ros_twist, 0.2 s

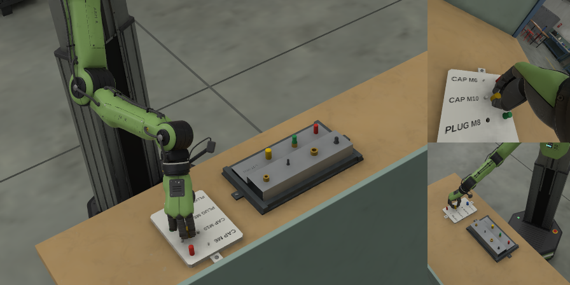R 531 -484 37, 0 0 -100, 51 -86 0, 10, tips 15 33 125, 24 59 126, 6 59 125, -10 40 66. Base. Camera 1246 -1347 1271, -44 61 -66, 85 52 -8

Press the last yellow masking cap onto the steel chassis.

twist: {linear: {x: 0.000, y: 0.000, z: 0.000}, angular: {x: 0.00, y: 0.00, z: 0.00}}
gripper: {position: 0.000}
thumb: {thumb_x: 0.002, thumb_y: 0.039, thumb_z: -0.013}
index: {index_x: -0.004, index_y: -0.022, index_z: -0.006}
middle: {middle_x: 0.000, middle_y: 0.004, middle_z: -0.006}
ring: {ring_x: 0.000, ring_y: 0.000, ring_z: -0.005}
cmd_vel: {linear: {x: 0.000, y: 0.000}, angular: {z: 0.00}}
